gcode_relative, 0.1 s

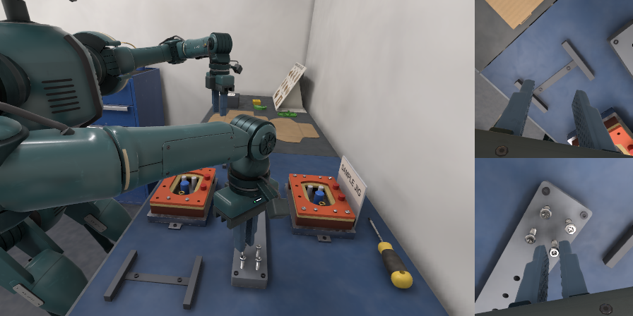R 521 -196 859, 0 0 -100, -71 -70 0, 13. L 407 284 976, 0 0 -100, 60 -80 0, 42. Base. Camera 519 -551 1202, -5 90 -43, 100 7 4

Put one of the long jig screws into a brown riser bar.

T1 G91 G1 X0.0 Y0.0 Z0.0 A0.0 B0.0 C0.0 S0.4
